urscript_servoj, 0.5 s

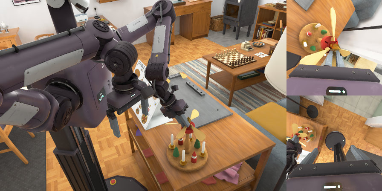R joints 164 47 -116 138 -75 55 -154, 292 -165 1242, 0 0 -100, -50 -87 0, 110. L joints 118 24 -128 129 -55 -28 77, 445 81 1018, 53 -7 -84, 78 -34 52, 11. Torso joints 813. Base. Camera 462 -595 1651, -23 79 -57, 97 22 -9
servoj([2.8565, 0.8151, -2.0258, 2.4031, -1.3168, 0.9525, -2.6826]) # right
rq_move(0) # right
servoj([2.0591, 0.4119, -2.2380, 2.2519, -0.9551, -0.4859, 1.3432]) # left
rq_move(231) # left
set_torso([0.813])
set_base([0.000, 0.000, 0.0000])

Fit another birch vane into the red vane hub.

servoj([2.8537, 0.8148, -2.0268, 2.4044, -1.3141, 0.9488, -2.6802]) # right
servoj([2.0098, 0.4424, -2.2413, 2.2360, -0.9314, -0.5170, 1.2961]) # left
rq_move(234) # left
set_torso([0.814])
set_base([0.000, 0.000, -0.0002])
